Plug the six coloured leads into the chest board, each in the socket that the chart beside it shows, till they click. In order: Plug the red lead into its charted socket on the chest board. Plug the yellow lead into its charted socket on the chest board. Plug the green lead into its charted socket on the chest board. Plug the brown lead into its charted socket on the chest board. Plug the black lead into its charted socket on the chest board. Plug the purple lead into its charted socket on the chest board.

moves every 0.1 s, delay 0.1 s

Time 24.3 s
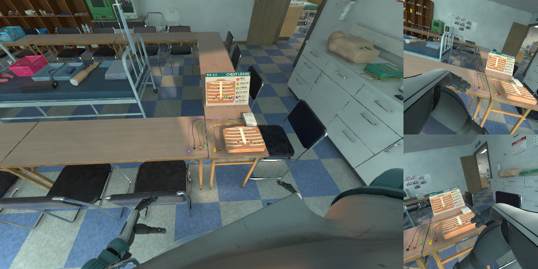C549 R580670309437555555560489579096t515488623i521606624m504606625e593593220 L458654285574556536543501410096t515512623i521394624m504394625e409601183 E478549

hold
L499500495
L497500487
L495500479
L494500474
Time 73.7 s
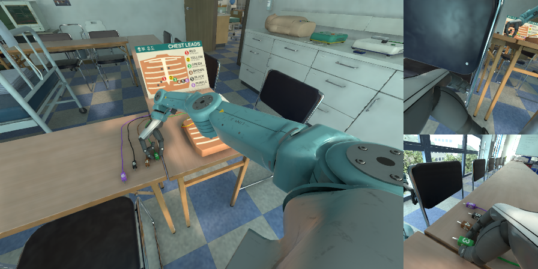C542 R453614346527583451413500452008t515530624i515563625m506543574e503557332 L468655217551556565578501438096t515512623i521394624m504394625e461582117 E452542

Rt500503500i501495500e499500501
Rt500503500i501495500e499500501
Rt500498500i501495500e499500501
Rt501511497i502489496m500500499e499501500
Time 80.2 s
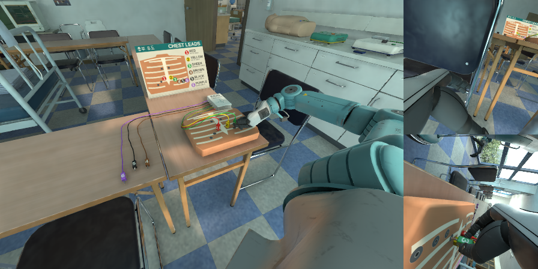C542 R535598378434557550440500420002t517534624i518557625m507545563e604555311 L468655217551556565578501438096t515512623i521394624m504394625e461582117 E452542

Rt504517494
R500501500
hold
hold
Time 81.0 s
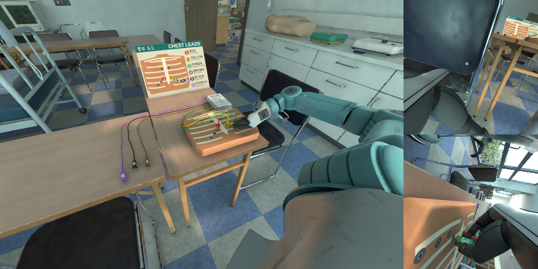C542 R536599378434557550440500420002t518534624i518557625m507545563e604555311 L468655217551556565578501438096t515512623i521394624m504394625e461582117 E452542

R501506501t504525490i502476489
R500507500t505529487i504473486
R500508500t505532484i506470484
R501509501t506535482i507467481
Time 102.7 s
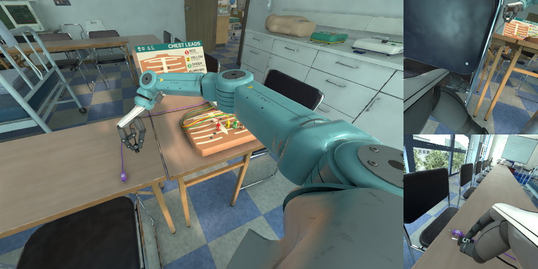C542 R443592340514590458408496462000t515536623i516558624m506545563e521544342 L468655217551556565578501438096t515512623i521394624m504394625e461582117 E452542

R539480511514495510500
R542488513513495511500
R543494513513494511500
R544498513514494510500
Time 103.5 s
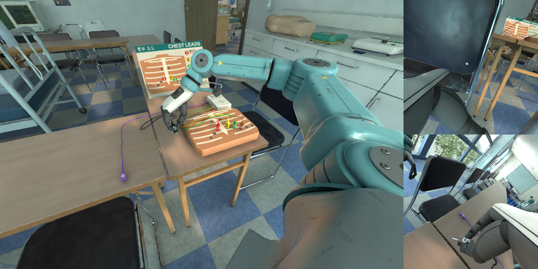C542 R477583352486599500417488445000t516536623i516558624m506545563e567538341 L468655217551556565578501438096t515512623i521394624m504394625e461582117 E452542

R545501514514495510500
R545501514514494510500
R544501515514494510500
R544502515514495510500
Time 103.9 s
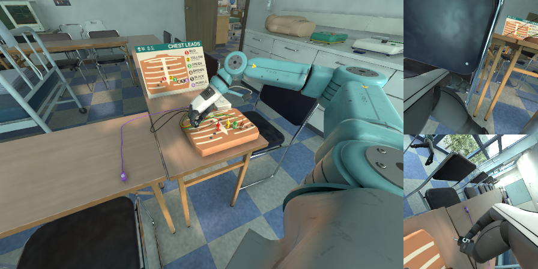C542 R495582359471594519424489437000t516536623i516558624m506545563e586540331 L468655217551556565578501438096t515512623i521394624m504394625e461582117 E452542

R544502514514495511500e532506471
R545502514514495511500e527509472
R544501515514495510500
R544502515514495510500
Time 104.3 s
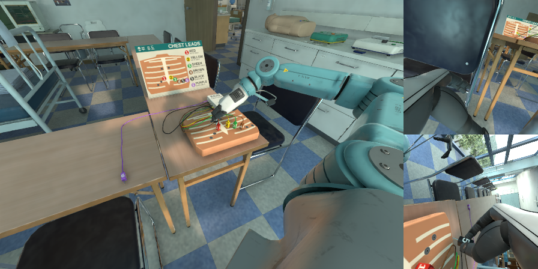C542 R514582365454582535430491429000t516536623i516558624m506545563e600542318 L468655217551556565578501438096t515512623i521394624m504394625e461582117 E452542

R544503515514495510500
R543504516514495510500
R543507516512496508500e507512487
R539512514509497506500
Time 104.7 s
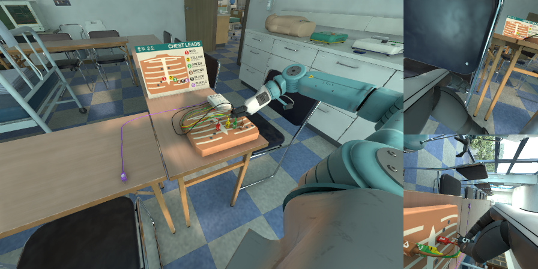C542 R532583372440565546436496423000t516536623i516558624m506545563e607546309 L468655217551556565578501438096t515512623i521394624m504394625e461582117 E452542

R532517512506498504500
R524520509504499502500
R517521507
R511520504
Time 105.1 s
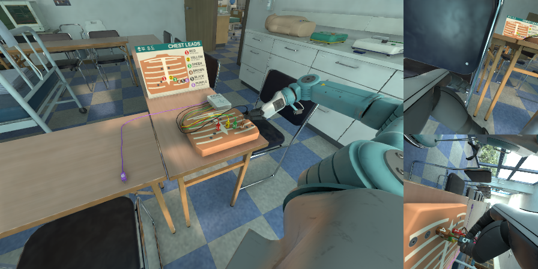C542 R546589377434556550439500421000t516536623i516558624m506545563e607549307 L468655217551556565578501438096t515512623i521394624m504394625e461582117 E452542

R507517502
R504511501
R502505501
hold
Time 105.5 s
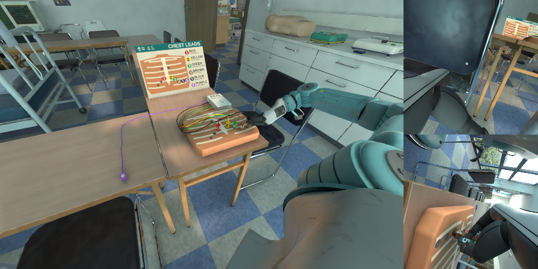C542 R550596379434556550439500421000t516536623i516558624m506545563e606550309 L468655217551556565578501438096t515512623i521394624m504394625e461582117 E452542

hold
R500502500
R500504500
R500505500
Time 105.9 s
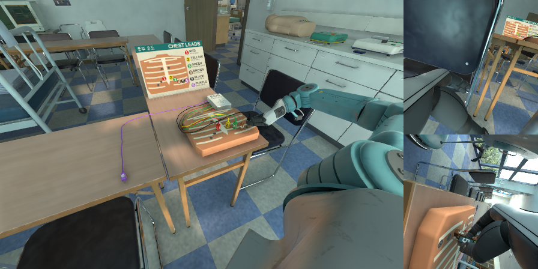C542 R550597379434556550439500421000t516536623i516558624m506545563e606550309 L468655217551556565578501438096t515512623i521394624m504394625e461582117 E452542

R500504500
R500504500
R500504500e499504500
R500503500
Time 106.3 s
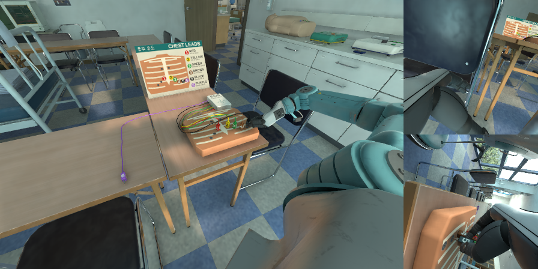C542 R550599379434556550439500421000t516536623i516558624m506545563e606550309 L468655217551556565578501438096t515512623i521394624m504394625e461582117 E452542

hold
hold
hold
R501501501
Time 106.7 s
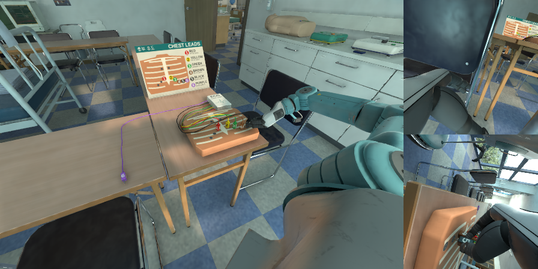C542 R550599379434556550439500421000t516536623i516558624m506545563e606551309 L468655217551556565578501438096t515512623i521394624m504394625e461582117 E452542

R501502501
R500504501
R500505501
R501506502
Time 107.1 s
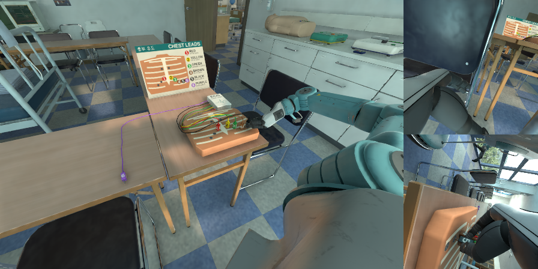C542 R550600379434556550439500421000t516536623i516558624m506545563e606551310 L468655217551556565578501438096t515512623i521394624m504394625e461582117 E452542

R501507502
R501509501
R501510501
R501509501
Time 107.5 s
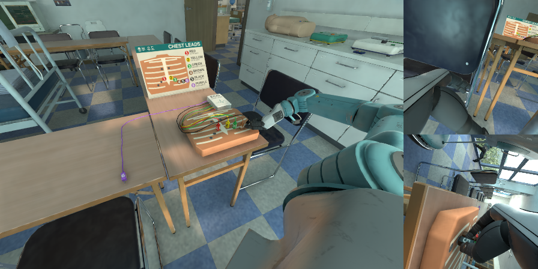C542 R550602379434556550439500420000t515536623i516558624m506545563e605551311 L468655217551556565578501438096t515512623i521394624m504394625e461582118 E452542

R501508501
hold
hold
R500504501t508535481
R500501501
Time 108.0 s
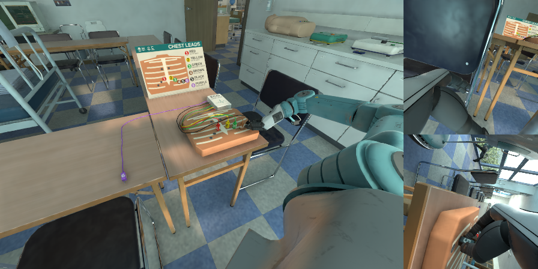C542 R550603379433555550439500420000t514536623i516558624m506545563e605551311 L468655217551556565578501438096t515512623i521394624m504394625e461582118 E452542

hold
hold
R500500500
R500498500
